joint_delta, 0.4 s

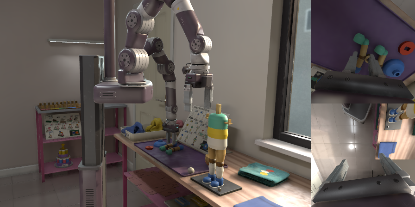R joints 40 13 19 117 0 31 14, 303 -395 441, 0 0 -100, 81 58 0, 94. L joints 39 58 70 48 0 4 5, 294 377 78, 1 1 -100, -69 72 0, 35. Torso joints 985. Base. Camera 92 -1397 606, 5 99 -15, 100 -5 1

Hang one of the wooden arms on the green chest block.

L501590464446500500499500
